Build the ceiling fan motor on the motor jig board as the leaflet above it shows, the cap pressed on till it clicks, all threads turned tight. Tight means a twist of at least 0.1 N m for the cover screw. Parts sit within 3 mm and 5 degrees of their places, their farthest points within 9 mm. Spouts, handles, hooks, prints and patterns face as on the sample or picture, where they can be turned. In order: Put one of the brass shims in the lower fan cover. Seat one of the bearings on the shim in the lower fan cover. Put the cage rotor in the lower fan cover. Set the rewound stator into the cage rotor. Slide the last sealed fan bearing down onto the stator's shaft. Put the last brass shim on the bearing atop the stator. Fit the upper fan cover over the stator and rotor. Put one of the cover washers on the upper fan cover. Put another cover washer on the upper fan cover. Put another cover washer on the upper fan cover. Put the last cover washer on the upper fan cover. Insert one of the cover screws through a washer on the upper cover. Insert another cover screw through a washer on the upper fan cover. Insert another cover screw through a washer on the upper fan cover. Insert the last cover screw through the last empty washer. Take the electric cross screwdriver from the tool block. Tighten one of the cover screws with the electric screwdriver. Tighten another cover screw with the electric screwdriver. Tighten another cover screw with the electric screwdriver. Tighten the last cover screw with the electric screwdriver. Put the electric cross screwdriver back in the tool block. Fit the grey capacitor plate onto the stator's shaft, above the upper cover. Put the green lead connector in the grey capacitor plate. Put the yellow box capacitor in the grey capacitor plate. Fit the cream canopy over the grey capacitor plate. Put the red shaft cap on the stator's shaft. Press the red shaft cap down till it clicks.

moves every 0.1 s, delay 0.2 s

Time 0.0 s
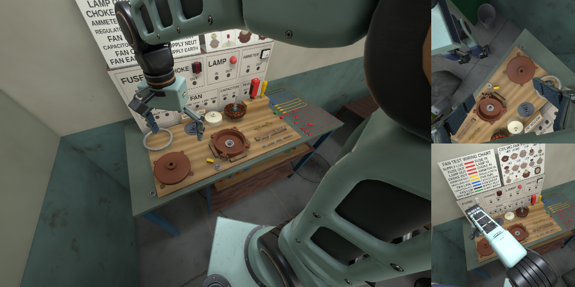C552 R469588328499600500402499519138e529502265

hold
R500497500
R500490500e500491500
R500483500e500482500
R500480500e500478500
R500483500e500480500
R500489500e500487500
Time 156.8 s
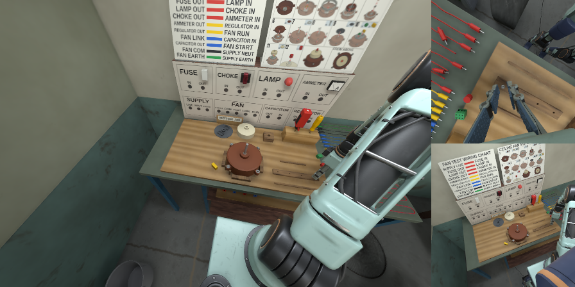C552 R628666332500600500417500443023e584528299

hold
hold
R500500500500500500477
hold
hold
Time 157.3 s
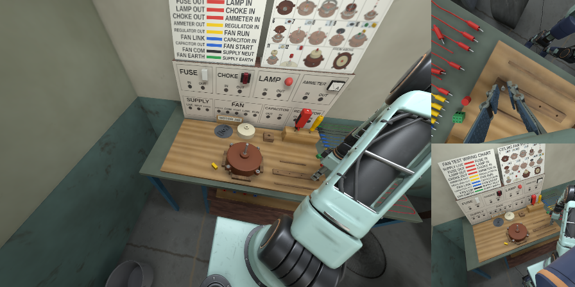C552 R629668332500600500417500444023e585529299

hold
hold
hold
hold
hold
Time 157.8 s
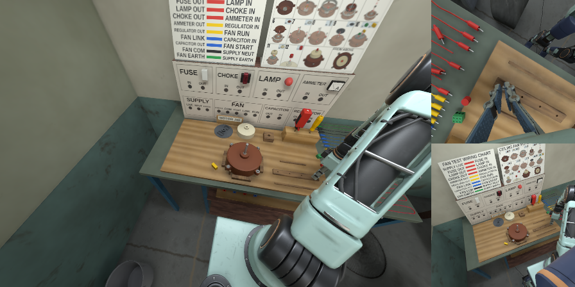C552 R629668332500600500417500444010e585529299

R500492500
R498484500
R486479501
R471479501
R459480502
R452482502
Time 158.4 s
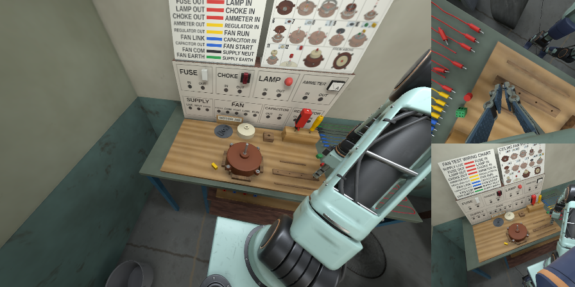C552 R624661332500600501417501444010e578522296

R449485503
R448487503
R447488503
R447488503
R448490502
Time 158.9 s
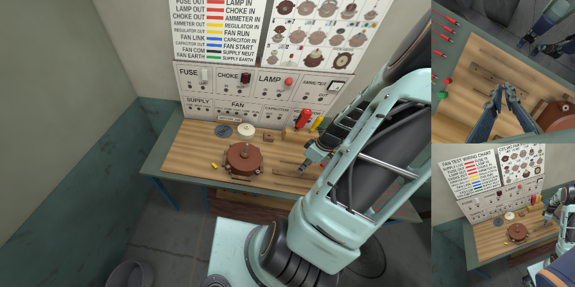C552 R601653334501600500418501443010e564514292

R447491503
R448493503
R447494503
R450498503
R456502503e481498500
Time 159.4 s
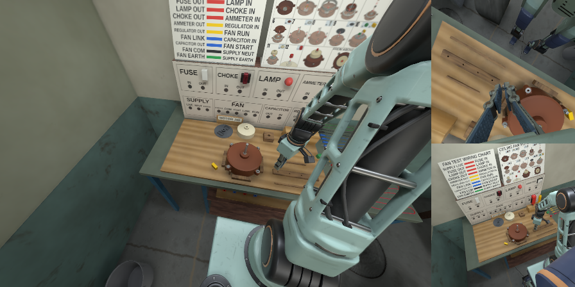C552 R572648335501600500417501444010e550508286

R472507501
R487510500
R497508500
R499504501
hold
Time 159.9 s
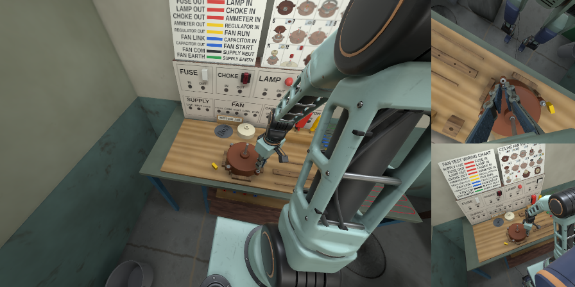C552 R553649336500600500417500444010e542507287

hold
hold
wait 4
R503504498499500501500
R504508496498500503500
R504509497
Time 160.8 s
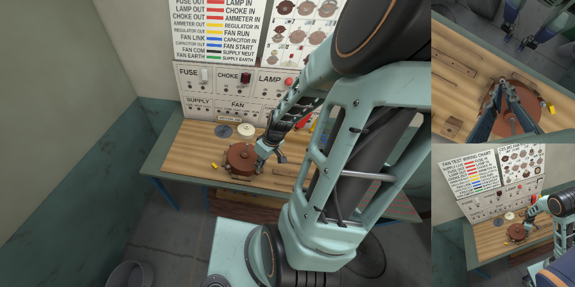C552 R552651336500600500418500443010e542508288

R502507498
R500506499
R500506499
R500506500
R500506500
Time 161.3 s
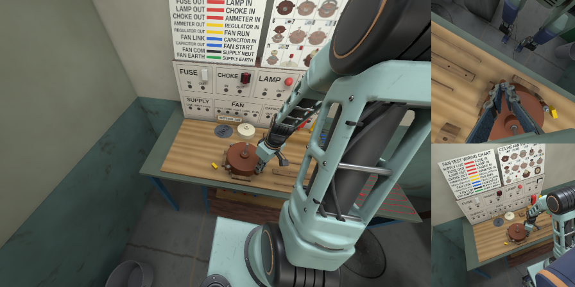C552 R554655335497600498417497444010e545509291

hold
hold
hold
R500502500499500500500
R500505500
hold
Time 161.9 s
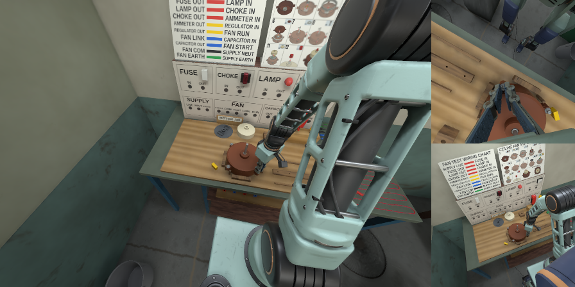C552 R554657335497600498418497444010e545510293

hold
R500501501500500500510
R500501501500500500507
hold
hold
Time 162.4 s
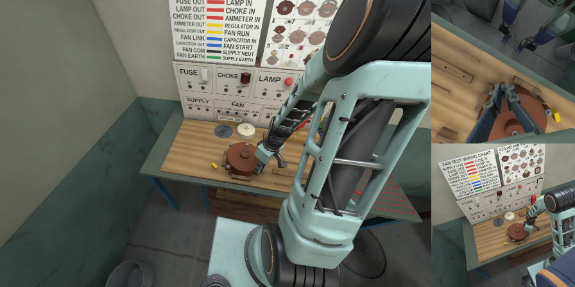C552 R554658335497600497418496444010e545511295

hold
hold
R500492500
R501483501
R507476506500503499500
R515472514500507499540
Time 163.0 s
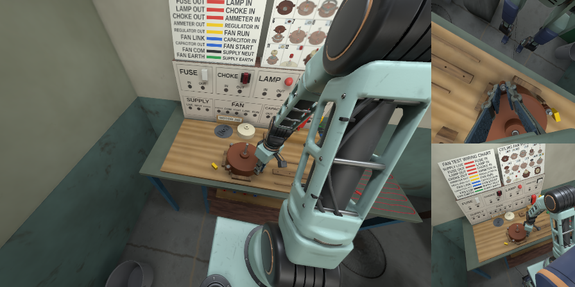C552 R554657335497600497417496444017e545511293

R524471523500509500540
R531470530500511500538
R534471533500512499500
R534472533500512499500
R535473534500512499500
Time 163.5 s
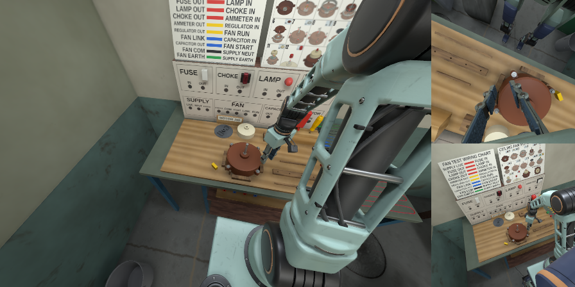C552 R564642345498600498411497455044e546508288

R535475534500512499500
R535475534500512499500
R535475535501512499500
R535477535501512499500
R536477535501512499500
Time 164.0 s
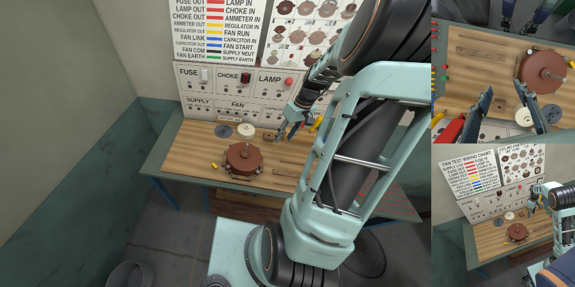C552 R583627363498600498403498476058e550512296

R536479536501512499500
R537480536501512499500
R538481537501512499500
R537485537501512499500
R532491532501510499500
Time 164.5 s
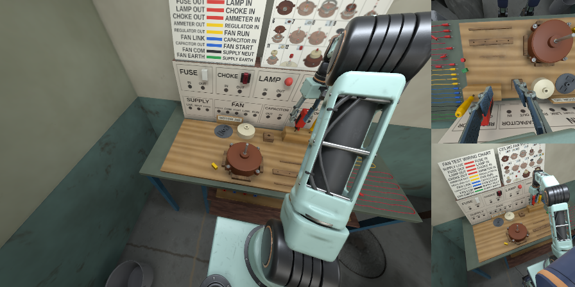C552 R602614382499600499400499499058e559524309

R526497527501508499500
R522499523501507499500
R516505516501505499500
R509510509501503500500
R503508505501502500500
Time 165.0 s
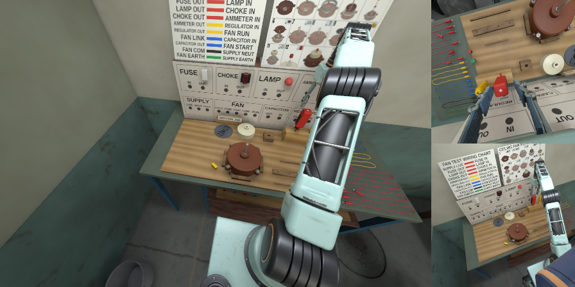C552 R618609398500600499401500516058e574548323

R502504503
hold
hold
hold
hold
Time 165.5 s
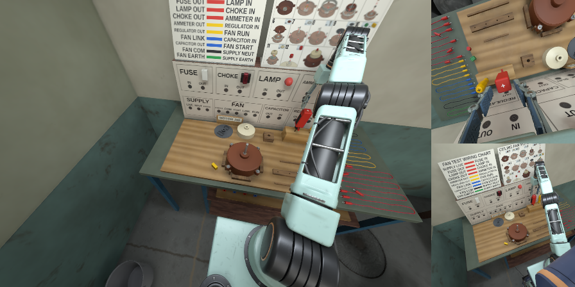C552 R621613400500600500402500520058e577556326

hold
R500507501500499500500
R500514502500498500500
R500523502
R500528501
R500528500
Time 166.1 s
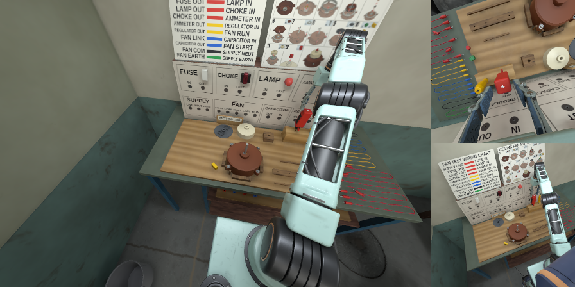C552 R621615401500600500402500518058e577556326

R500524500
R500518500
R500512500
R500506500
hold
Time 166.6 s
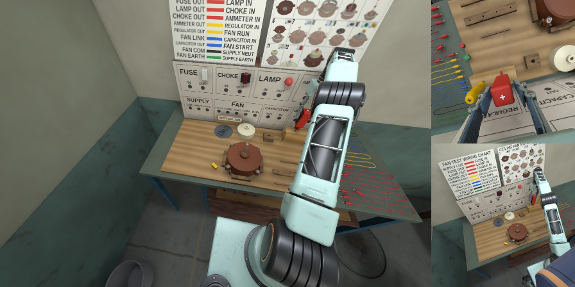C552 R621630401500600500402500518058e575555326

hold
R500500500500500500460
R500500500500500500460
R500500500500500500460
R500500500500500500460
R500500500500500500460
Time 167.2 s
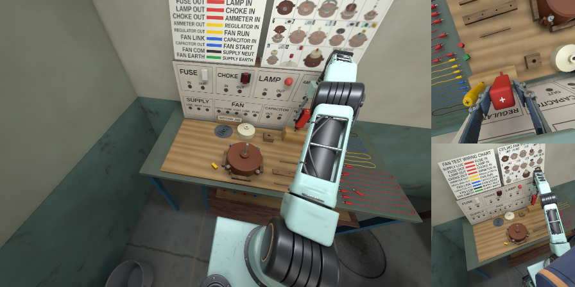C552 R621631401500600500402500518045e575555326

R500500500500500500490
R500500500500500500490
R500500500500500500490
hold
hold
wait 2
